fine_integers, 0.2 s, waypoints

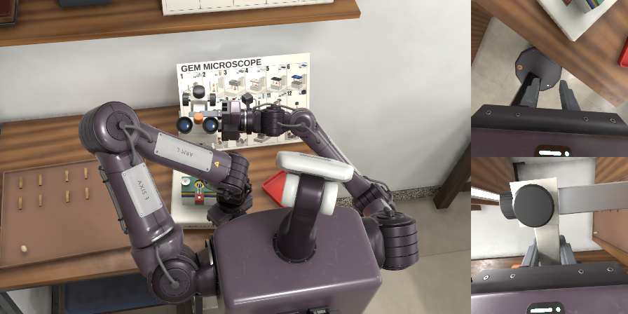R 532 130 344, 16 99 -1, 0 -1 -100, 30. L 294 71 187, 0 0 -100, 52 -85 0, 34. Base. Camera -357 224 1404, 58 -14 -81, -17 -98 4
53179,12960,34351,-15766,1200,-1277,2975,29377,7139,18665,30194,8509,14,3426,0,0,0

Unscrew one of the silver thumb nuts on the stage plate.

52991,12942,34852,-15729,1207,-1256,0,29298,7120,18681,30194,8507,23,3426,-1,20,2
